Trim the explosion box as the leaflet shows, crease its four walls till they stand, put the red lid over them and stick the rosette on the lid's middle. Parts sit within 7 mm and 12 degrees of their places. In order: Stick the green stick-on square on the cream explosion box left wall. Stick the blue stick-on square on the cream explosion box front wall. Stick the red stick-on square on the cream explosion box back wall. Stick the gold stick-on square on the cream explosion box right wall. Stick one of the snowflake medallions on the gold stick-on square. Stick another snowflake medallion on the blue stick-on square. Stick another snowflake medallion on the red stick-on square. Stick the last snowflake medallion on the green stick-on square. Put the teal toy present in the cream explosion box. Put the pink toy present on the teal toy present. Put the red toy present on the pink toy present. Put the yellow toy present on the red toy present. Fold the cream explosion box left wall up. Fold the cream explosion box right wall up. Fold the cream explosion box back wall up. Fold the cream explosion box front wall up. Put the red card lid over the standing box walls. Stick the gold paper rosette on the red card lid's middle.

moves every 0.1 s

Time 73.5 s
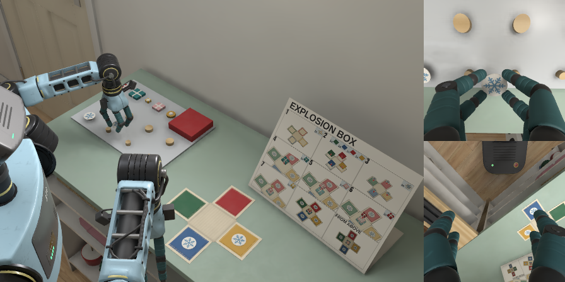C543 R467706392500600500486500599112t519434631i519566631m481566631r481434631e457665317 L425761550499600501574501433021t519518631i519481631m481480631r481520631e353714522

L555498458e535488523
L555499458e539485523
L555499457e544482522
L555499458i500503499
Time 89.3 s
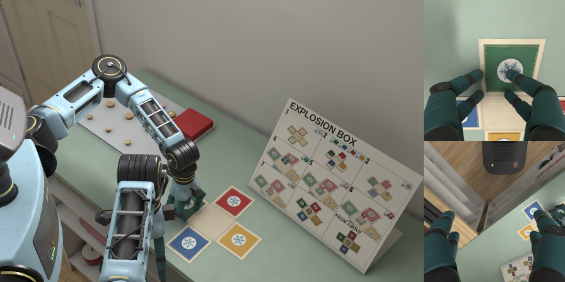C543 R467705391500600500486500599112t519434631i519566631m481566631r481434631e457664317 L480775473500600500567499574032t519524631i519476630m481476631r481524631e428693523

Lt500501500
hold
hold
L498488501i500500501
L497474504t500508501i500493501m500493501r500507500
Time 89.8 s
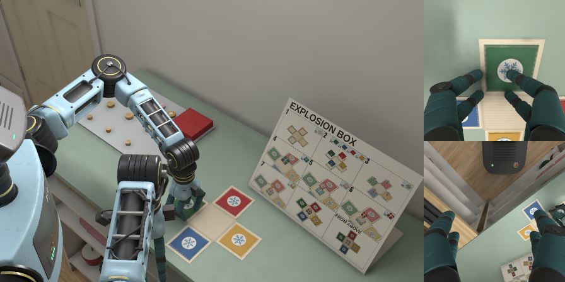C543 R467706391500600500486500599112t519434631i519566631m481566631r481434631e457665317 L480773473500600500567500575033t519525631i519475631m481476631r481524631e428693523

L490462515499499500500t500513500i500488500m500488500r500512500
L481460527500498500500t500511500i500489500m500489500
L471471541500497500500t500506500r500508500
L466485551500496501500
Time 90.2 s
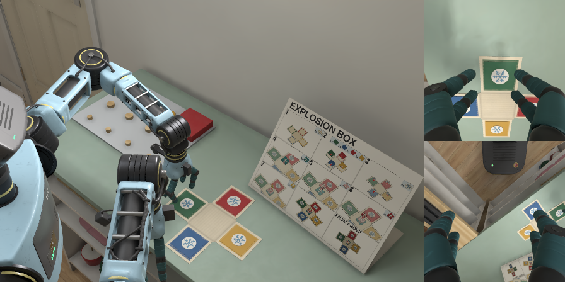C543 R467706391500600500486500599112t519434631i519566631m481566631r481434631e457665317 L473761483501600500565499576056t519537631i519465631m481465631r481535631e416691529

L463495556500495501500
L462499557500495501500
L461500557501495501500
L461500557501495501500
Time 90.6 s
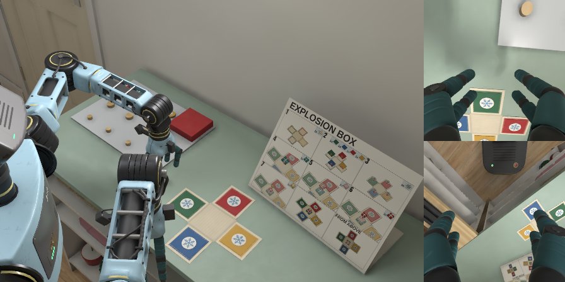C543 R467706392500600500486500599112t519434631i519566631m481566631r481434631e457665317 L461761503501600499560500580057t519537631i519464631m481464631r481536631e394697534

L461500557501495501500
L461500558501496501500e446523491
L461500558501496501500
L461500557501495501500
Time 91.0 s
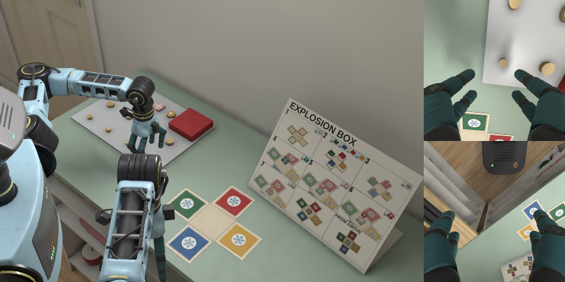C543 R467706392500600500486500599112t519434631i519566631m481566631r481434631e457665317 L448760523501600499556500583057t519537631i519464631m481464631r481536631e374705532

L461500557501495501500
L460500557501495501500
L460500557501495501500e475511487
L461500557501495501500e481510489
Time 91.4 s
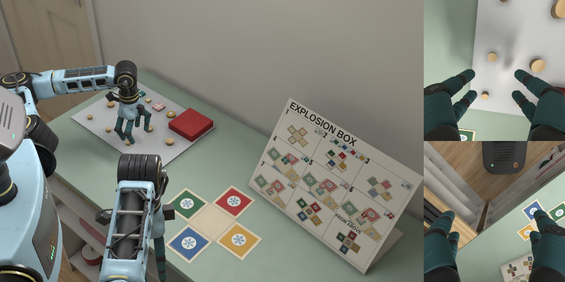C543 R467706392500600500486500599112t519434631i519566631m481566631r481434631e457665317 L436761543501600499551501586057t519537631i519464631m481464631r481536631e361710527

L461500557502495501500e485507491
L461500557502495501500e488503493
L461500557501495501500e493501496
L461499557501495501500e498499499
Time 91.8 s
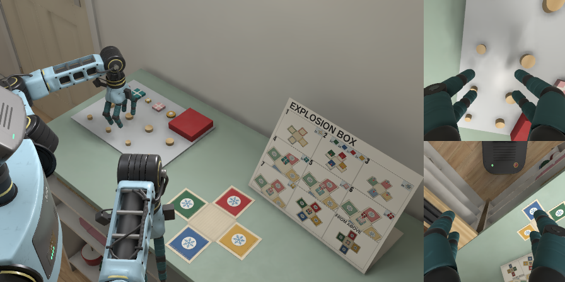C543 R467706392500600500486500599112t519434631i519566631m481566631r481434631e457665317 L423761563501600499546501589057t519537631i519464631m481464631r481536631e357712525

L461499558501496501500e502498501
L461499557502496501500e506496504
L461499556502495500500e510495507
L463499554502495500500e514493509
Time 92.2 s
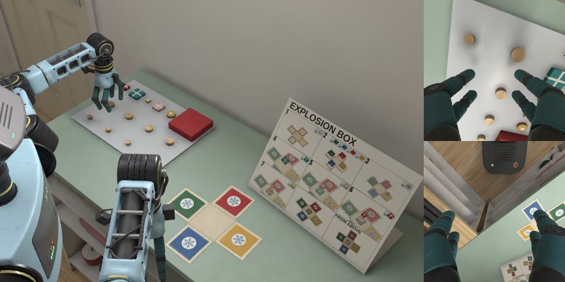C543 R467706392500600500486500599112t519434631i519566631m481566631r481434631e457665317 L410761583501600499541501591057t519537631i519464631m481464631r481536631e359711526

L468499546502496501500e516494509
L475499535502497501500e515492509
L484499520e509496505
L492499509
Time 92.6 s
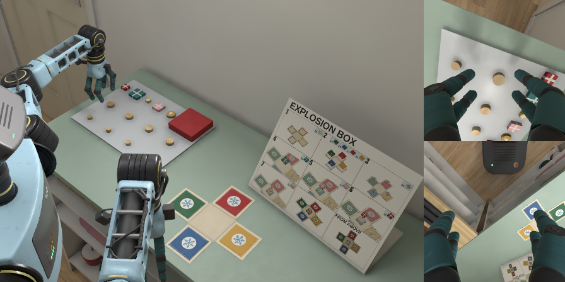C543 R467706392500600500486500599112t519434631i519566631m481566631r481434631e457665317 L403761595501600499538501592057t519537631i519464631m481464631r481536631e364708529

hold
hold
hold
B499501499
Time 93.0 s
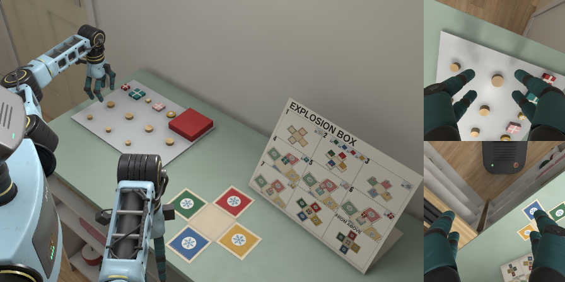C543 R467706392500600500486500599112t519434631i519566631m481566631r481434631e457665317 L403761595500600500538500592057t519537631i519464631m481464631r481536631e364708529

B494505492
B485514479
B476525465
B467534453
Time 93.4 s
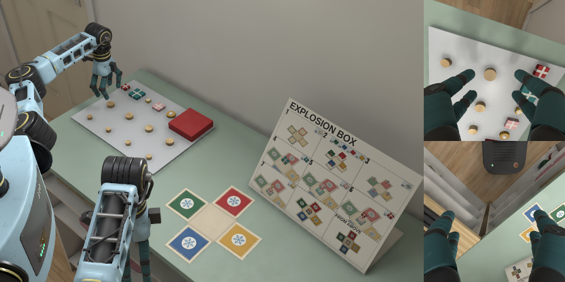C543 R458706391500600500493500600112t519434631i519566631m481566631r481434631e445664318 L409760599500600501545499589057t519537631i519464631m481464631r481536631e364708534

B461540444
B458543440
B459543440
B462540443
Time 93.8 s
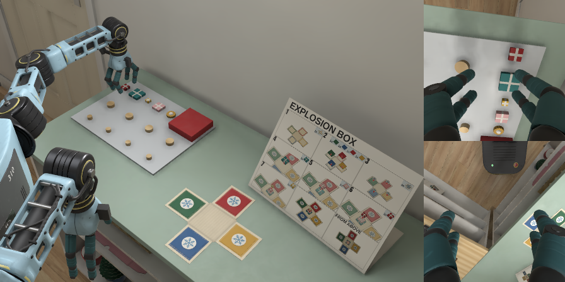C543 R434705395500600500510500599112t519434631i519566631m481566631r481434631e411665324 L422761608500600500560500580057t519537631i519464631m481464631r481536631e368708551

B467534451
B474526463
B484516477
hold
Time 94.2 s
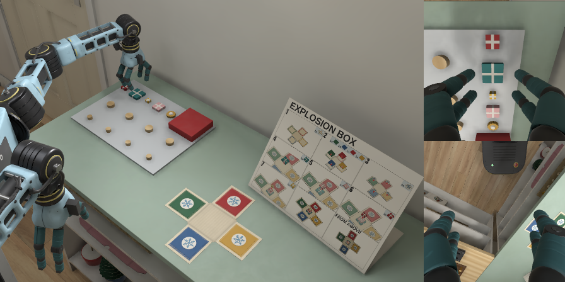C543 R422705398500600500520500598112t519434631i519566631m481566631r481434631e388665330 L431761611501600500567500574057t519537631i519464631m481464631r481536631e372708561

hold
hold
hold
hold
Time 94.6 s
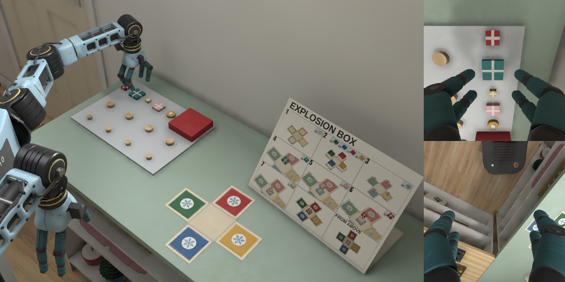C543 R423706397500600500520500598112t519434631i519566631m481566631r481434631e388665330 L431761610500600500567500574057t519537631i519464631m481464631r481536631e372708561

hold
hold
hold
hold
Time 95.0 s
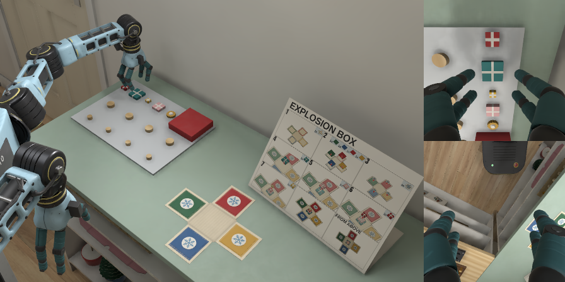C543 R423706397500600500520500598112t519434631i519566631m481566631r481434631e388665331 L431761611500600500567500574057t519537631i519464631m481464631r481536631e372708561

hold
hold
L498508499
L497517498
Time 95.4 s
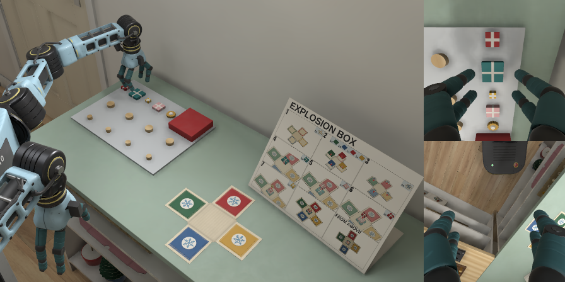C543 R423706398500600500520500598112t519434631i519566631m481566631r481434631e388665331 L431762611500600500567500574057t519537631i519464631m481464631r481536631e372708561

L497524497
L497526497
L498523498
L498519499
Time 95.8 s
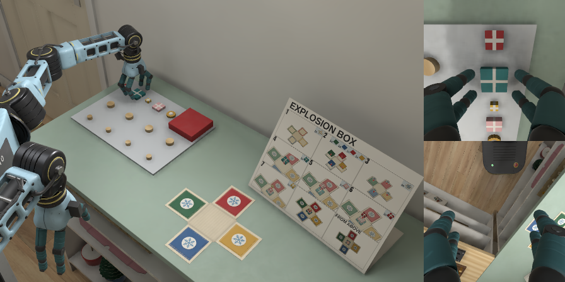C543 R423706398500600500520500598112t519434631i519566631m481566631r481434631e388665331 L431771610500600500567500574057t519537631i519464631m481464631r481536631e372709561

L498511499
hold
hold
L499499500t500494500i500506500m500505500r500494500
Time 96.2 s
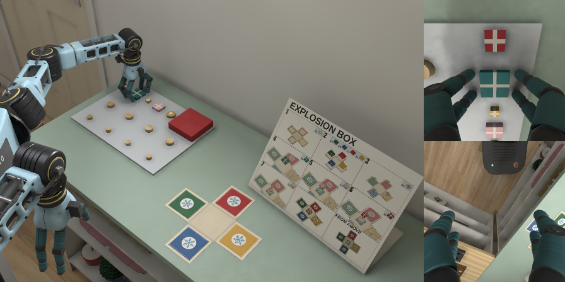C543 R423706398500600500520500598112t519434631i519566631m481566631r481434631e388665331 L430773610500600500567500574057t519537631i519464631m481464631r481536631e372710561

Lt500489500i500510500r500490500
Lt500493500i500505500r500494500
Lt500495500i500505500m500505500r500495500
Lt500499500i500501500m500505500r500496500
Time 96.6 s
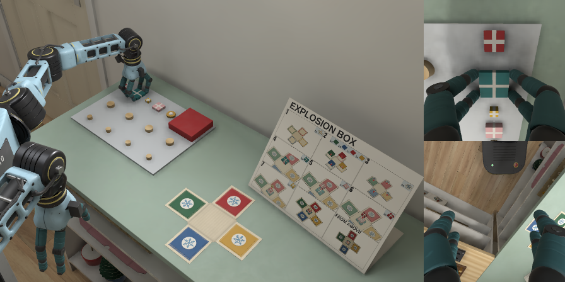C543 R423706398500600500520500598112t519434631i519566631m481566631r481434631e388665331 L430773610500600500567500574043t519529631i519470631m481470631r481530631e372710561

hold
Lt500497499i500504499
Lt500494498i500509498m500507498r500492498
hold
Lt500495499m500507499
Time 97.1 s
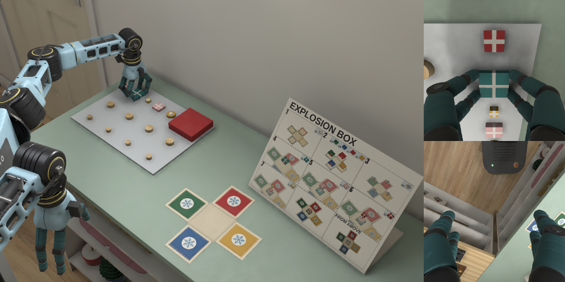C543 R423706398500600500520500598112t519434631i519566631m481566631r481434631e388665331 L431773610500600500567500574041t519528631i519471631m481471631r481528631e372710561

L499499499
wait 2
L499488499
L500476497e498500500
L504466488e496500500
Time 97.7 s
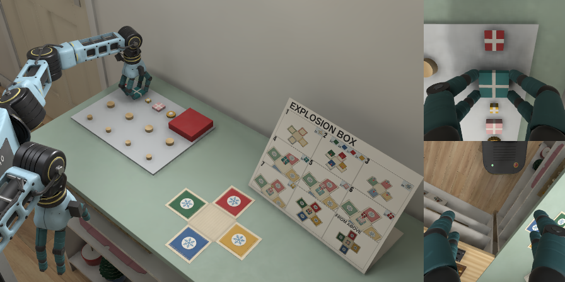C543 R423706398500600500520500598112t519434631i519566631m481566631r481434631e388665331 L431770610500600500567500574041t519528631i519471631m481471631r481528631e371709561

L510465476
L518474460
L524486448
L527495441e500502500
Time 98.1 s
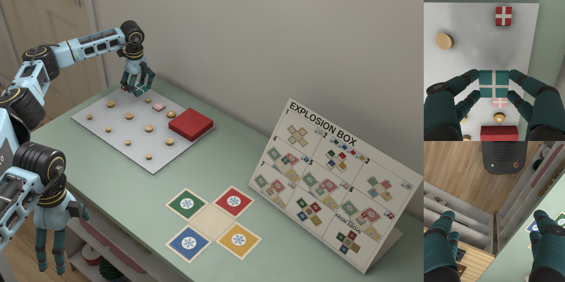C543 R423706397500600500520500598112t519434631i519566631m481566631r481434631e388665331 L436761599500600501567499574041t519528631i519471631m481471631r481528631e369709561

L528498438e504502500
L529499437e510500501
L529499437e513499501
L529500437
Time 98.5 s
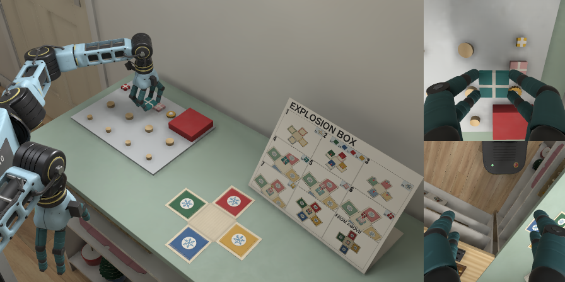C543 R423706398500600500520500598112t519434631i519566631m481566631r481434631e388664331 L446761578500600501567499574041t519528631i519471631m481471631r481528631e371709561

L529499437
L528499437
L528499437
L528499437
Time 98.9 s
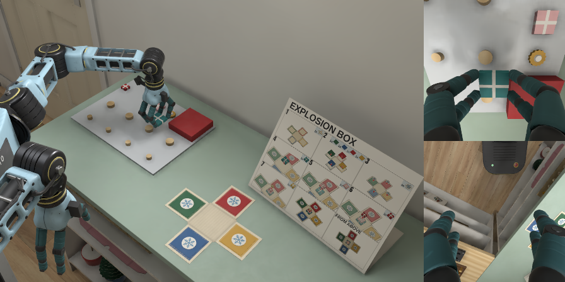C543 R423706398500600500520500598112t519434631i519566631m481566631r481434631e388664331 L456761557500600501567499574041t519528631i519471631m481471631r481528631e379706562

L528499436
L529500436
L529499436
L528499437
